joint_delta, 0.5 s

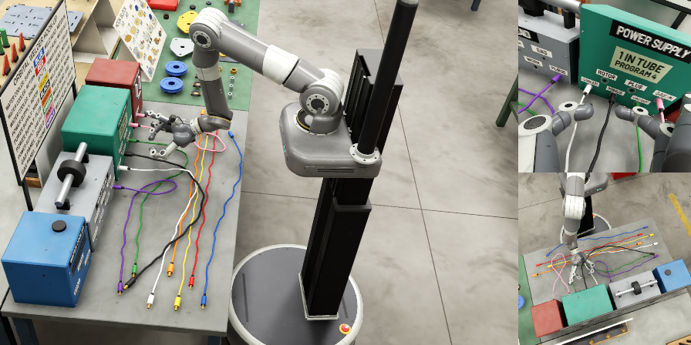R joints 22 66 -13 122 -4 -90 111, 595 -215 113, 89 -1 -46, 9 -98 20, 32, tips 0 -29 158, 30 125 157, 0 27 160, -30 115 165. Torso joints 922. Base. Camera 465 1417 1490, -13 -73 -67, -99 8 9

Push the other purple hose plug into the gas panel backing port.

R479548585523544386436501t500500500i500500500m500500500r500508494
